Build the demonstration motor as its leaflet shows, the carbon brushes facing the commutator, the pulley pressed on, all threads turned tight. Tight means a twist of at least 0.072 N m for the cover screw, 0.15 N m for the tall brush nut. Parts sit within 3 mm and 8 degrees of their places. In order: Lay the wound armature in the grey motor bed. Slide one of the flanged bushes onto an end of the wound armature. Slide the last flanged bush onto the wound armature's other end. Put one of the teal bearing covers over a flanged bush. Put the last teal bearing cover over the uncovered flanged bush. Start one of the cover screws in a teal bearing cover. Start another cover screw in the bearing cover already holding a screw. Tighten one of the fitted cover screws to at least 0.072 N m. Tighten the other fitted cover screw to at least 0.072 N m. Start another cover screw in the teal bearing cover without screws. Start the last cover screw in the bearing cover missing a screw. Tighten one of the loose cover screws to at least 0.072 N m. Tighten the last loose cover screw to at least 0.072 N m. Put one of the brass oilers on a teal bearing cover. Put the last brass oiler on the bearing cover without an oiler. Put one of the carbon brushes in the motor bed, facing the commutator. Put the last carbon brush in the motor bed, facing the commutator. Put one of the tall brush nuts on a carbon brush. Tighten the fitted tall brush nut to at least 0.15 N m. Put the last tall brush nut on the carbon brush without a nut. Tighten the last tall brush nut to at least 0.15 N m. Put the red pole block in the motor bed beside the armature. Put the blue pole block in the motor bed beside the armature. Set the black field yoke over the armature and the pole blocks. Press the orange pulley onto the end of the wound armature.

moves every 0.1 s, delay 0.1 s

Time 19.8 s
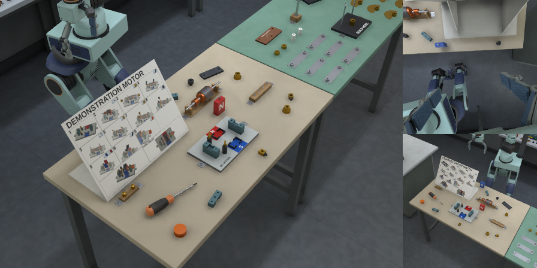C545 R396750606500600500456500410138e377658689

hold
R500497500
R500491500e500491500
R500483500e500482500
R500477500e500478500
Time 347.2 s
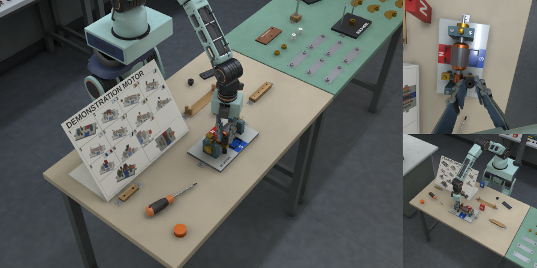C545 R518803551500600501592500462024e475675600

R500501500500558501500e518502514
R500501500500558501500
R500501500500557501500
R500501500500557501500
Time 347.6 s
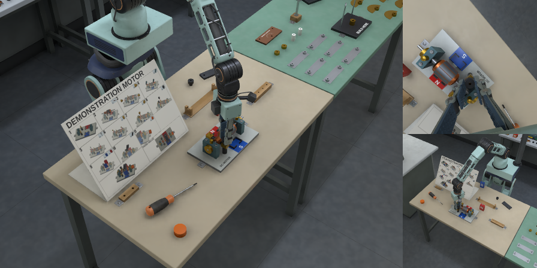C545 R519803550500600501529500404024e482675606

R500501500500557501500
R500501500500558500500e517507514
R500501501500557500500
R500501501500557500500
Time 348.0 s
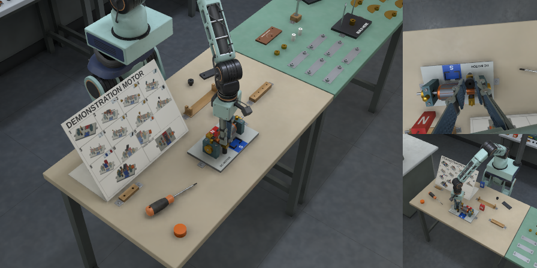C545 R518803550500600500444500417024e489678611

R500500501501558500500
R500500501501558500500
R500500501500557500500e516510513
R501500501500557501500
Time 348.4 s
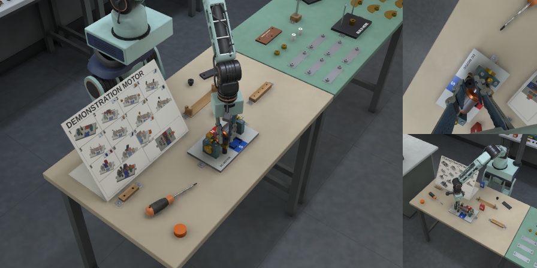C545 R518803550500600501401500489024e495681616

R501500501500559501500
R501500501500557500500
R501500501500557500500
R501500501500558500500e513513511
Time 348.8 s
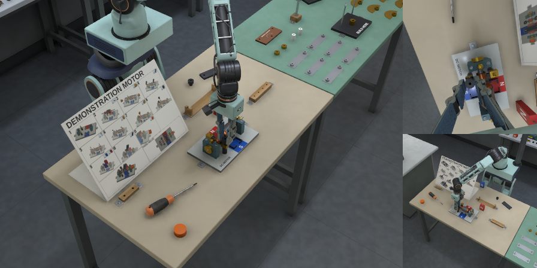C545 R518803550500600501429500570024e501685621

R502500501500558500500
R502500501500557500500
R502500501500557500500
R502500500500558500500e511515509
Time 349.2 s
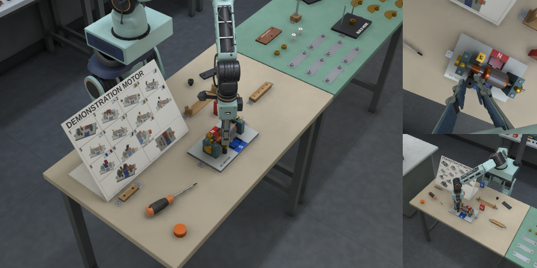C545 R518803550500600500510500600024e506690626

R502500500500553500500
R502500500500534500500
R502500500500511500500
hold
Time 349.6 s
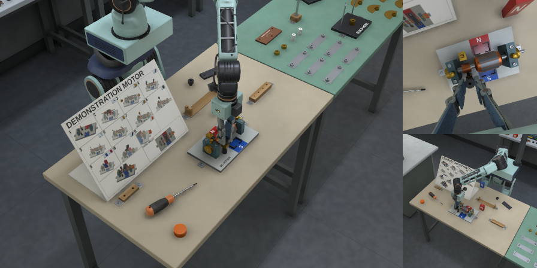C545 R518803550500600501566500575024e510695629

hold
R502499500500487500510
R502499500500474500506
R500499500500460500500e494492495
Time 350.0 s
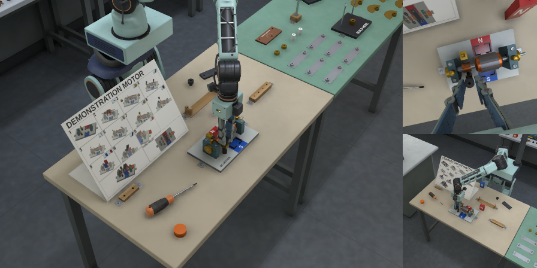C545 R519803550500600501556500583030e509695629

R499500500500450500500
R499500499500445500500
R500499499500444500500
R500500500500444500500e491489491
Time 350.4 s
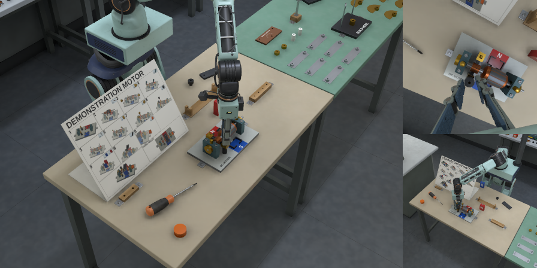C545 R519803550500600500485500599030e506690626

R500500501500445500500
R499500500500446500500
R499500499501444500500
R500500500501445500500e489491490
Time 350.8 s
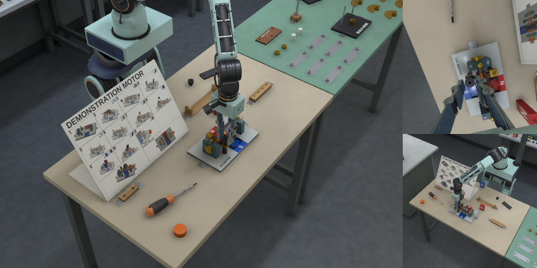C545 R518803550500600500416500554030e501685622

R501500500500445500500
R500500501500444499500
R499501500500449499500
R500500499500468500500
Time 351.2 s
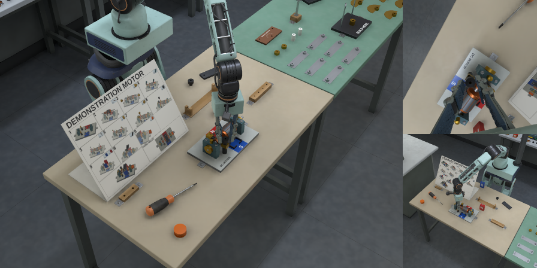C545 R518803550500600501404500473030e496681617

hold
hold
hold
R499501500500512500470
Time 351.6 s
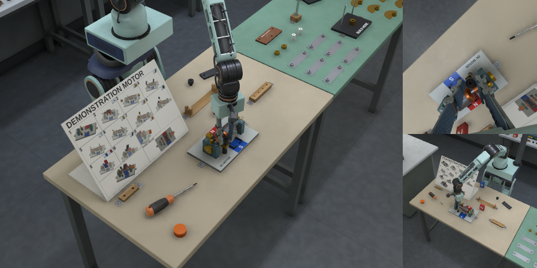C545 R519803550500600501410500456030e494680615

R499501500500525500500e508506507
R500500501500537500500
R500500501500546500500
R500500501500551500500
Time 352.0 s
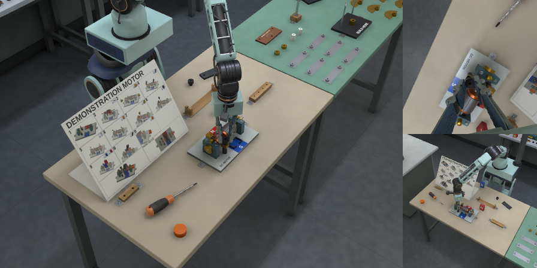C545 R518803550500600501400500508023e498682618

R501500501500550500500
R501500501500538500500
R501500501500527500500
R501500501500521500500
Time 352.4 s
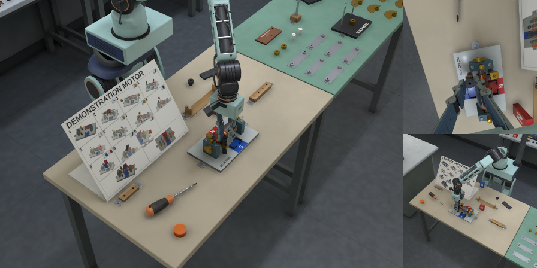C545 R518803550500600501420500559023e501685621

R501500501500520500500e507507505
R501500501500521500500
R501500501500520500500
R501500501500520500500
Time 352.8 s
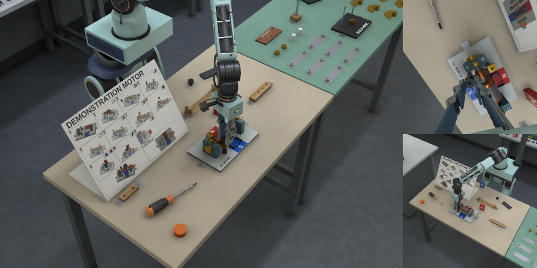C545 R518803550500600500443500582023e503687623

R501500501500520500500
R501500501500521500500
R501500501501521500500
R501500501501520500500
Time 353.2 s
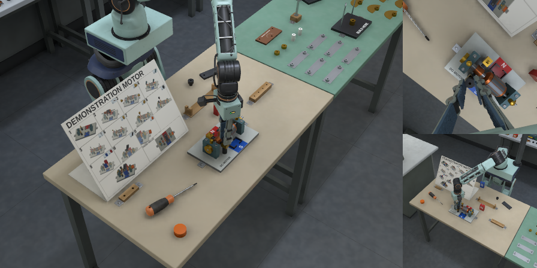C545 R518803550500600500471500596023e505689625

R501500501500520500500
R501500501500521500500
R501500501500520500500
R501500501500515500500e505506503
